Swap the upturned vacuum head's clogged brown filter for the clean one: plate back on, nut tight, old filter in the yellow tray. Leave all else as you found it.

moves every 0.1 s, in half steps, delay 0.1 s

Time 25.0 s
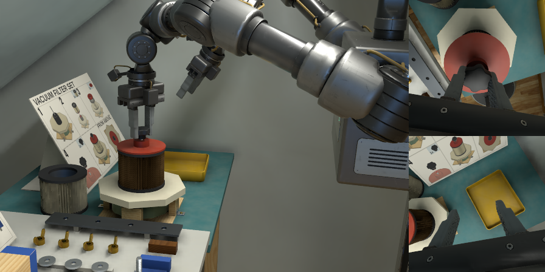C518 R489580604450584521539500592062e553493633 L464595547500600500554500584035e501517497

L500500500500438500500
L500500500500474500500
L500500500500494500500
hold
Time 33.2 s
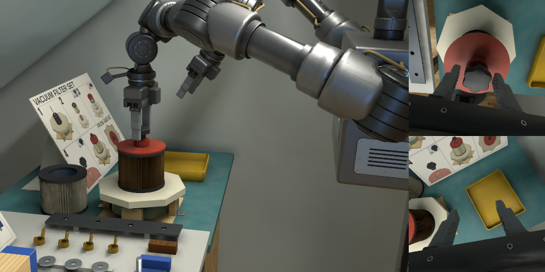C518 R489580604450584521539500592062e553493633 L464595547500600500528500596054e500518497

L500498500500548500500
L500500500500580500500e508478497
L500500500500602500500
L501498498500612500500
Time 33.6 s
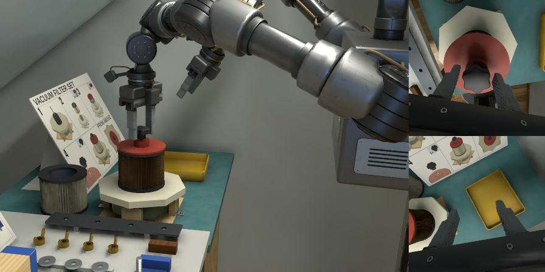C518 R489580604450584521539500592062e553493633 L464595547500600500577500564054e502515497

L500498500500616500500
L500500500500616500500
L500500500500618500500e506490500
L501500498503618500500e497498497
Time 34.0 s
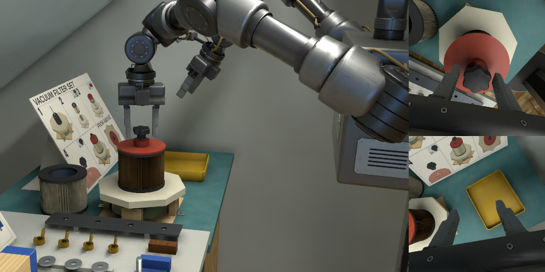C518 R489580604450584521540500592062e553493633 L464595547500600499600500497054e504511497

L500500500501618498500e498502496
L500500500500618500500e500502500
L500500500500616500500
L500500500500616500500e501498498
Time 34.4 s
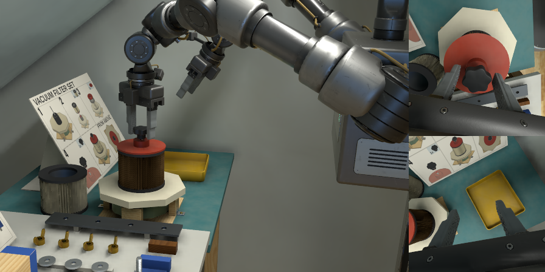C518 R489580604450584521539500592062e553493633 L464595547501600500565499424054e504511497

L500498500502618501500e498500499
L500500500502616501500e497502497
L501500498500618500500e498502499
L501500498500618500500e498502499
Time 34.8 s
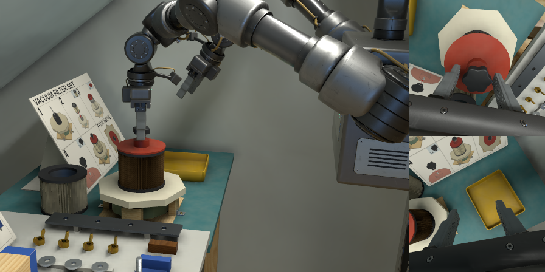C518 R489580604450584521539500592062e553493633 L464595547500600500487500401054e504511497

L500500500500618500500e500502500
L500500500500618500500e503498500
L500500500500616500500e503496500
L500500500502618501500e498498499
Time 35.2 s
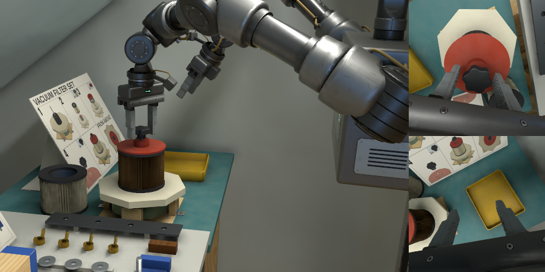C518 R489580604450584521539500592062e553493633 L464595547500600500417500444054e504511497

L500498500502616501500e497500497
L500498500500616500500e500500497
L500500500500616500500e500500500
L500500500500614500500e500500500
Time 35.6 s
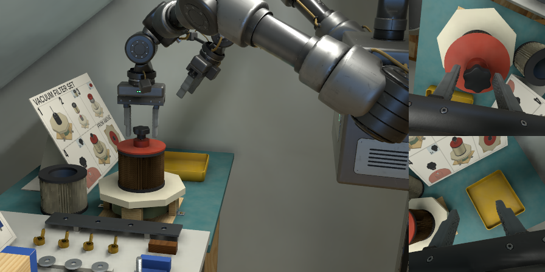C518 R489580604450584521539500592062e553493633 L464595547500600500405500533054e504511497

L500500500500604500500e500500500
L500500500500582500500
L500500500500546500500
hold
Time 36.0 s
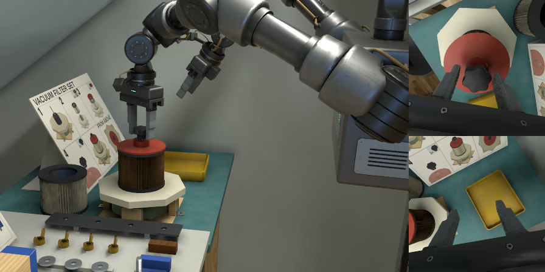C518 R489580604450584521539500592062e553493633 L464595548500600500431500572054e504510497

hold
L501498498500498500460
L501498498500498500460
L498500499500500500460
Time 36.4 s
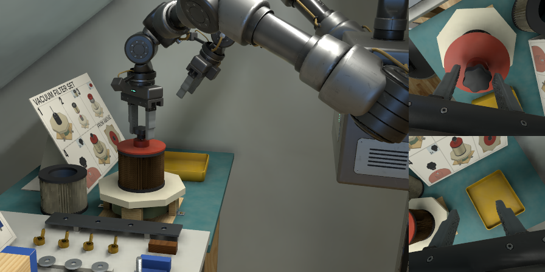C518 R489580604450584521539500592062e553493633 L464595547500600500431500572049e504510497

L500500500500500500460
L500500500500500500490
L500500500500500500490
L500500500500498500490
L500500500500472500500
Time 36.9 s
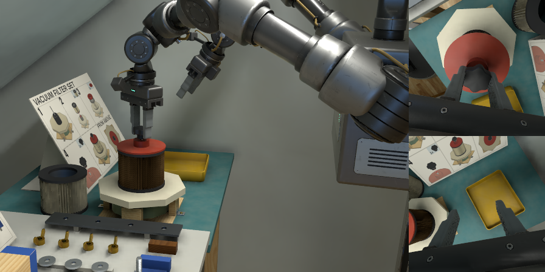C518 R489580604450584521539500592062e553493633 L464595547500600500431500572035e504510497

L500500500500436500500
L500500500500406500500
L500500500500392500500
L501500498500384500500
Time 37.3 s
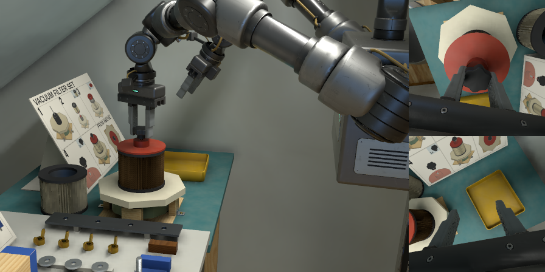C518 R489580604450584521539500592062e553493633 L464595547500600500405500532035e502513497

L501500498500384500500e492518501
L501500498500384500500e496510502
L501500498500384500500e500502503
L501498498500382500500e502500501
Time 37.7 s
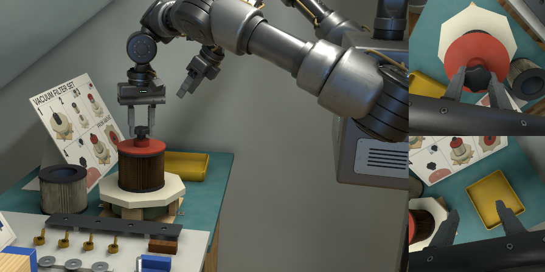C518 R489580604450584521540500592062e553493633 L464595547500600500412500452035e501516497

L501498498500382500500e502498501
L501498498500382500500e500500503
L501498498500382500500e500498500
L503498500500382500500e502498501
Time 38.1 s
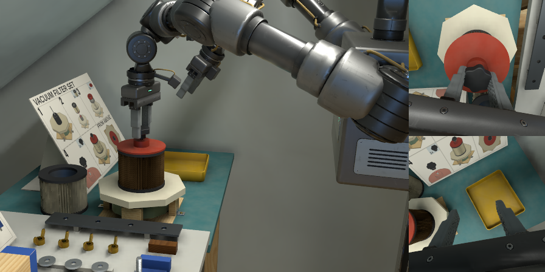C518 R489580604450584521539500592062e553493633 L464595547500600500478500403035e501516497

L503498500500384500500e502498501
L503498500500382500500e500500500
L503498500500380500500e500498500
L503498500500382500500e500500500
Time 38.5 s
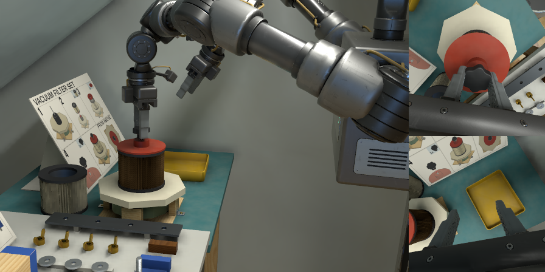C518 R489580604450584521539500592062e553492633 L464595547500600500566500425035e501516497

L502496501500382500500e501500498
L502496501501382498500e500498500
L502496501500382500500e501498498
L502496501500382500500e501498496
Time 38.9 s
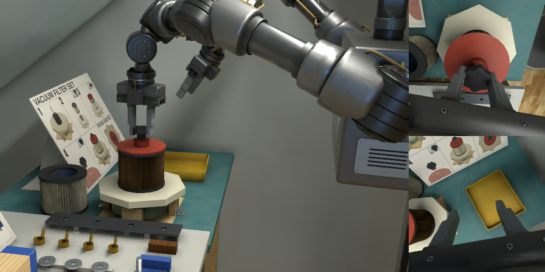C518 R489580604450584521539500592062e553492633 L464595547500600500599500487035e501516497

L502496501501382498500e500498497
L500496500500382500500e501496496
L500496500500384500500e500500500
L500498500500392500500e498504499
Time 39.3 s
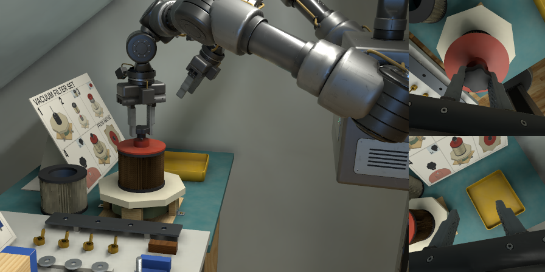C518 R489580604450584521539500592062e553493633 L464594547500600500569500573035e501515497

L500500500500404500500
L500488500500436500500
L500472500500472500500e509484502
L501462498e516468500
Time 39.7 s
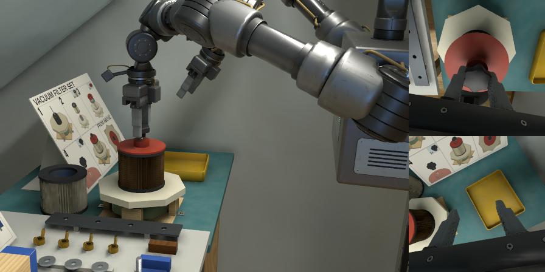C518 R489580604450584521540500592062e553493633 L464592548500600500528500596035e502515497

L501464498500500500500e516470503
L501476498
L500490500
hold
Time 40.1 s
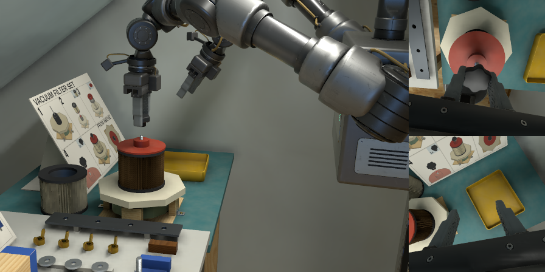C518 R489580604450584521540500592062e553493633 L464586547500600500528500596035e504511498

hold
hold
R490500478500494500500 L494496479500500506500
R480502453500486500500 L487494454502500510500
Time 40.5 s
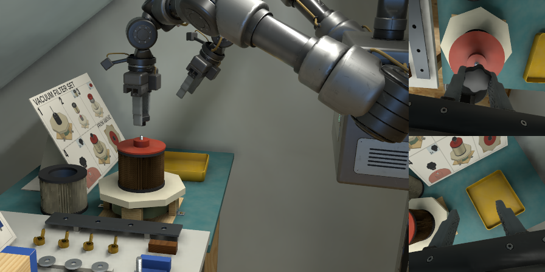C518 R489580604450584521539500592062e552493633 L464586547500600500528500596035e503511496

R466502423500478500500 L476488424504500517500
R456502401502470501500 L472486404506500521500
R452502390502466501500e455504445 L470484392507500525500e473468360
R452504387500464500500e456506444 L469486386506500526500e484472359
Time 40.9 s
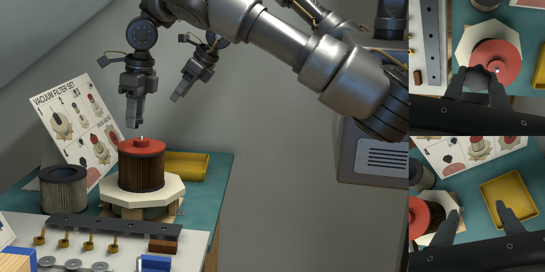C518 R481580588447584513523500597062e543494623 L459584531487599503528501596035e496505471

R452504390499464502500e458510445 L469488386505500528500e492480366
R452504390499464502500e459514446 L468490387505500528500e501488371
R452504390499466502500 L469494386506500526500e507496373
R454510391500466500500 L469496386506500526500e512504376
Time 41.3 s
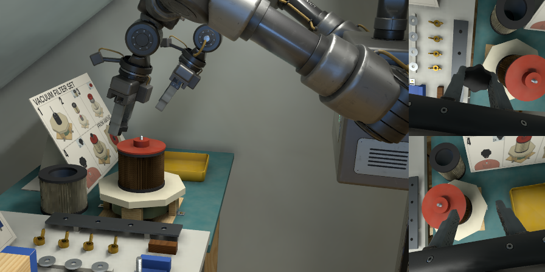C518 R470581562445584498495500600062e535496612 L452582505465593508528502596035e496502444

R461532405499470502500 L468496387505500525500e516510381
R469558428499476502500 L471498396505500525500e521516391
R483566462 L479500418503498521500
R494560489 L483502440503498515500
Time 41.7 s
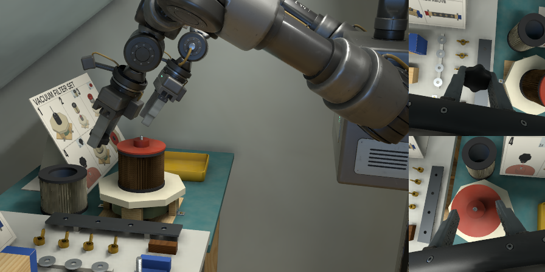C518 R464589547446584489479500598062e526504603 L447582486451587511527503596035e500505422

R500548503 L492500469
R503536503500498500500 L498500490500500503500
R502520501
hold
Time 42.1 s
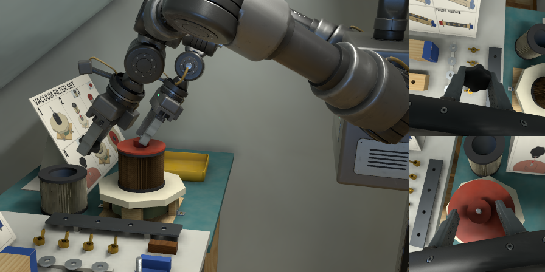C518 R463598547446583488478500598062e524510603 L445582480447584511527504596035e501506417

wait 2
R500500500
hold
R498500499
hold
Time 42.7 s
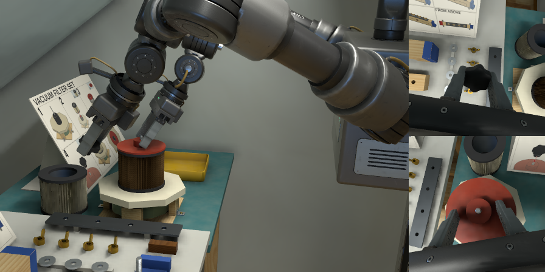C518 R463599547446583488478500598062e524510603 L445582480447584511527504596035e501506417

hold
hold
R500500500500500500460
R500500500500500500460
R500500500500500500460
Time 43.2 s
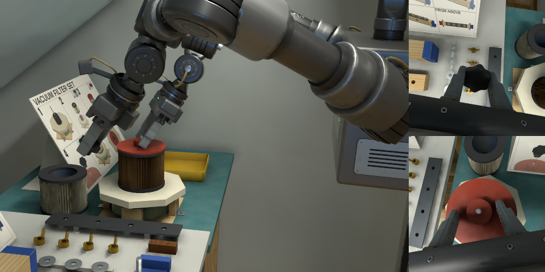C518 R463599547446583488478500598062e523510603 L445582480447584511527504596035e501506417

hold
R500498500500500500460
R502500494498500499463
hold
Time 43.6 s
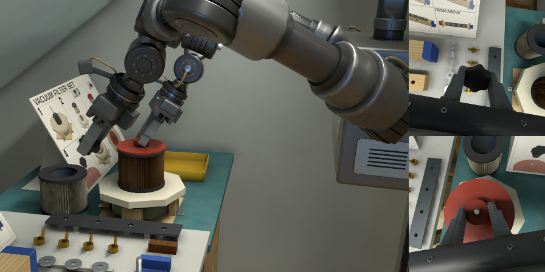C518 R463599547446584489479499598037e524510603 L445582480447584511527504596035e500506417

hold
R502492494
R502478494
R501462496
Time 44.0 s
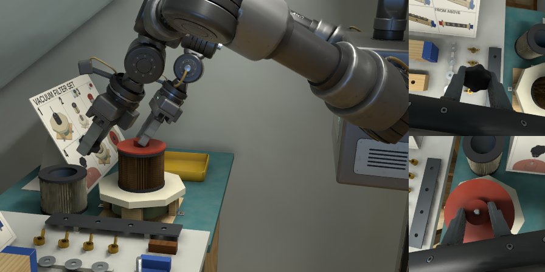C518 R463596547447584489479499598037e524509603 L445582480447584511527504596035e501506417

R502450494
R502450494 L501498498
R501458496
R501472498
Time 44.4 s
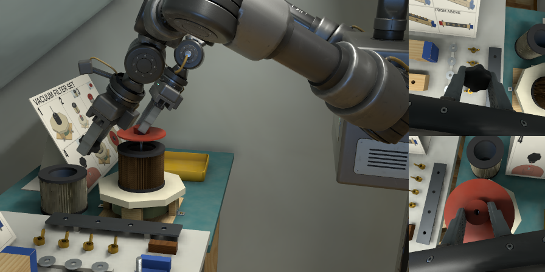C518 R463588546447584488478500598037e527504603 L445582480447584511527504596035e501506417

R500486500
hold
hold
hold
R500478506500502500500e510482501
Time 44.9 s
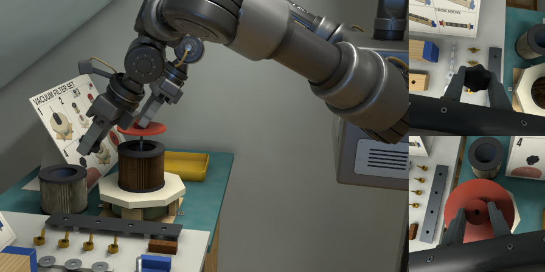C518 R463587546447584488478500598037e527503603 L445582480447584511527504596035e501506417

R500460518500504500500e519472506
R498466551499514502500e522478524
R496490584500524500500
R493514605500530500500
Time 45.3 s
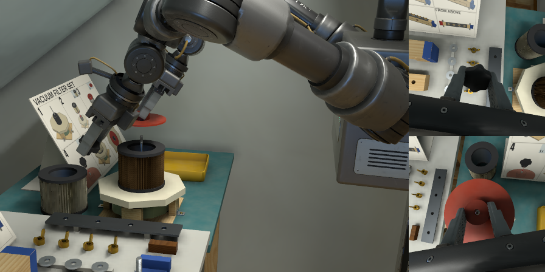C518 R463581556445584493487500599037e531499608 L445582480447584511527504596035e501506417

R494532614500530500500
R495542612502530501500
R497542611502532501500e509524545
R497540611500532500500e509524542
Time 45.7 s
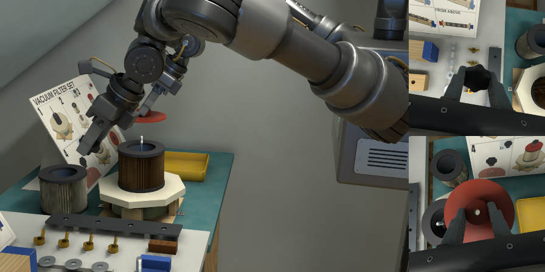C518 R462589579445583505510500600037e533504619 L445582480447584511527504596035e501506417

R495540612500532500500e510526543
R497542614500532500500e507532543
R495542612502532501500e506550551
R497540611500532500500
